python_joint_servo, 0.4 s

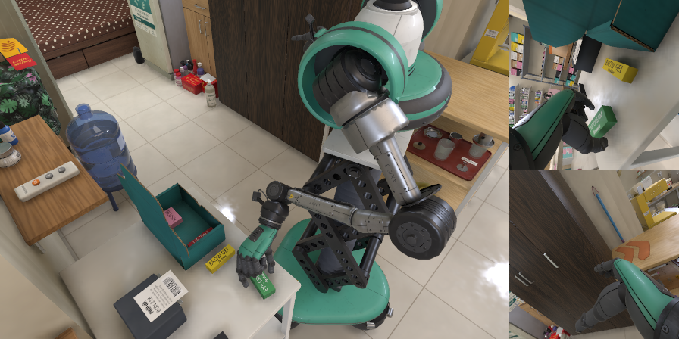R joints -19 -4 5 133 107 70 -42, 361 -435 278, 80 -54 -27, -53 -84 9, 96, tips 15 -12 123, 21 106 124, 4 106 125, -13 107 122, -28 104 102. L joints -54 19 4 129 -36 -89 71, 92 426 26, -40 32 -86, -46 -88 -11, 41, tips 15 -8 125, 15 -85 126, 6 -44 74, -10 -40 66, -21 -39 60. Torso joints 370. Base. Camera -110 765 811, 36 -60 -71, -86 -50 -2
right.servo_j([-0.326, -0.068, 0.092, 2.317, 1.875, 1.227, -0.728])
right.gripper.move(0.096)
right.move_thumb(0.015, -0.012, 0.123)
right.move_index(0.021, 0.106, 0.124)
right.move_middle(0.004, 0.106, 0.125)
right.move_ring(-0.013, 0.107, 0.122)
right.move_little(-0.028, 0.104, 0.102)
left.servo_j([-0.942, 0.326, 0.072, 2.250, -0.624, -1.546, 1.244])
left.gripper.move(0.041)
left.move_thumb(0.015, -0.008, 0.125)
left.move_index(0.015, -0.085, 0.126)
left.move_middle(0.006, -0.044, 0.074)
left.move_ring(-0.010, -0.040, 0.066)
left.move_little(-0.021, -0.039, 0.060)
torso.move(0.370)
base.move(0.000, 0.000, 0.000)

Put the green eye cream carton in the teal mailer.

left.servo_j([-0.934, 0.323, 0.068, 2.215, -0.628, -1.523, 1.260])
left.move_thumb(0.015, -0.008, 0.124)
left.move_middle(0.007, -0.044, 0.074)
left.move_little(-0.021, -0.038, 0.060)
base.move(0.000, 0.000, -0.001)
